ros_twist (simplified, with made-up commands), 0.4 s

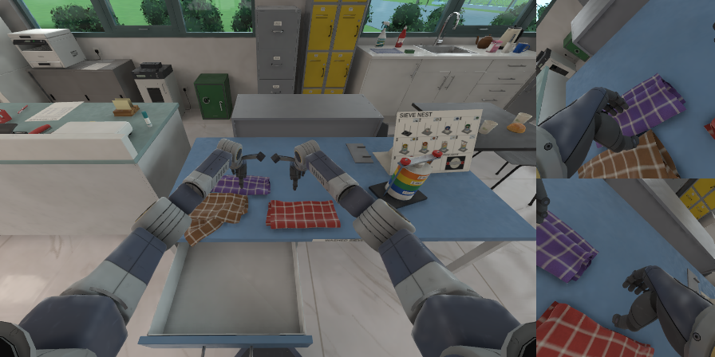R 712 -110 877, -14 0 -99, 99 -1 -14, 56, tips 15 11 124, 21 82 126, 4 82 125, -12 83 121, -27 85 109. L 723 112 877, -13 0 -99, -99 0 13, 56, tips 15 -11 125, 21 -82 126, 4 -82 126, -13 -83 122, -28 -85 109. Base. Head 0 44. Camera 118 0 1478, 72 0 -70, 0 -100 0

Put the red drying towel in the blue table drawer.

right_twist: {linear: {x: -0.078, y: -0.058, z: 0.015}, angular: {x: 0.00, y: -0.24, z: 0.00}}
right_gripper: {position: 0.066}
right_thumb: {thumb_x: 0.000, thumb_y: -0.010, thumb_z: 0.000}
right_index: {index_x: 0.000, index_y: 0.011, index_z: 0.000}
right_middle: {middle_x: 0.000, middle_y: 0.010, middle_z: 0.000}
right_ring: {ring_x: 0.000, ring_y: 0.010, ring_z: 0.000}
right_little: {little_x: 0.000, little_y: 0.008, little_z: 0.000}
left_twist: {linear: {x: -0.081, y: -0.052, z: 0.018}, angular: {x: 0.00, y: -0.24, z: 0.00}}
left_gripper: {position: 0.065}
left_thumb: {thumb_x: 0.000, thumb_y: 0.012, thumb_z: 0.000}
left_index: {index_x: 0.000, index_y: -0.013, index_z: 0.000}
left_middle: {middle_x: 0.000, middle_y: -0.012, middle_z: 0.000}
left_ring: {ring_x: 0.000, ring_y: -0.012, ring_z: 0.000}
left_little: {little_x: 0.000, little_y: -0.008, little_z: 0.000}
cmd_vel: {linear: {x: 0.000, y: 0.000}, angular: {z: 0.000}}
head: {pan: 0.00, tilt: 0.00}
